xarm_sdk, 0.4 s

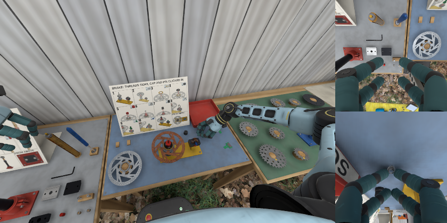R 437 -283 790, 2 55 -84, -100 3 0, 6, tips 19 -11 131, 19 12 131, -19 7 130, -19 -8 130. L 369 351 1099, 0 0 -100, 0 -100 0, 24, tips 19 20 131, 19 -20 131, -19 -20 131, -19 20 131. Base. Camera 129 -16 1400, 64 -14 -76, -21 -98 0
right.set_servo_cartesian([437.5, -282.5, 790.0, 179.9, 33.2, -91.8])
right.set_gripper_position(49)
right.move_thumb(18.8, -10.9, 130.7)
right.move_index(18.6, 11.7, 130.9)
right.move_middle(-18.6, 7.5, 130.4)
right.move_ring(-18.6, -7.6, 130.4)
left.set_servo_cartesian([369.1, 351.2, 1098.6, -180.0, 0.1, 0.0])
left.set_gripper_position(179)
left.move_thumb(18.6, 20.0, 131.3)
left.move_index(18.6, -19.7, 131.3)
left.move_middle(-18.6, -19.7, 131.3)
left.move_ring(-18.6, 19.7, 131.3)
base.move(0.0, 0.0, 0.0)

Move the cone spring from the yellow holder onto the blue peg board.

right.set_servo_cartesian([436.7, -288.2, 791.8, 180.4, 52.1, -102.0])
right.set_gripper_position(34)
right.move_thumb(18.8, -10.1, 130.2)
right.move_index(18.6, 11.0, 130.2)
right.move_middle(-18.6, 6.9, 130.1)
right.move_ring(-18.6, -7.1, 129.9)
left.set_servo_cartesian([369.0, 351.1, 1098.6, -180.0, 0.1, 0.0])
left.set_gripper_position(181)
left.move_thumb(18.6, 20.1, 130.8)
left.move_index(18.6, -20.1, 131.5)
left.move_middle(-18.6, -20.1, 131.5)
left.move_ring(-18.6, 20.1, 131.5)
base.move(0.0, -0.1, 0.0)
